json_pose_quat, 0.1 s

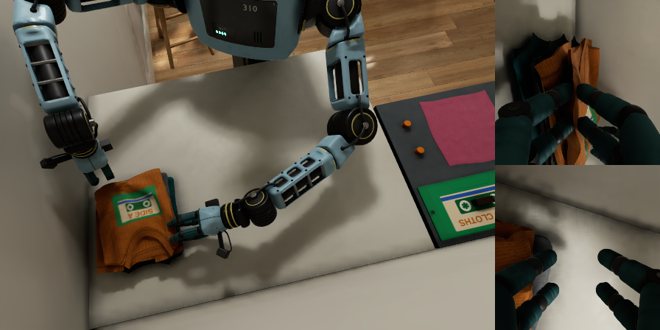R 555 -268 87, 10 -25 -96, -70 -70 11, 37, tips 19 -26 131, 19 26 131, -19 26 131, -19 -27 131. L 652 -12 76, 46 -85 -26, 13 -22 97, 0, tips 19 5 132, 19 -11 133, -19 -10 132, -19 6 133. Base. Camera 675 207 754, -33 -13 -93, -28 96 -4
{"right": {"position": [0.555, -0.268, 0.087], "rotation": [0.101, 0.917, -0.374, 0.094], "gripper": 0.037, "thumb": [0.019, -0.026, 0.131], "index": [0.019, 0.026, 0.131], "middle": [-0.019, 0.026, 0.131], "ring": [-0.019, -0.027, 0.131]}, "left": {"position": [0.652, -0.012, 0.076], "rotation": [0.590, 0.768, 0.198, 0.149], "gripper": 0.000, "thumb": [0.019, 0.005, 0.132], "index": [0.019, -0.011, 0.133], "middle": [-0.019, -0.010, 0.132], "ring": [-0.019, 0.006, 0.133]}, "base": [0.000, 0.000, 0.000]}

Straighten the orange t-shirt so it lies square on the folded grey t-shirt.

{"right": {"position": [0.554, -0.266, 0.094], "rotation": [0.072, 0.913, -0.386, 0.107]}, "left": {"thumb": [0.019, -0.027, 0.108], "index": [0.019, 0.035, 0.095], "middle": [-0.019, 0.033, 0.096], "ring": [-0.019, -0.037, 0.093]}}
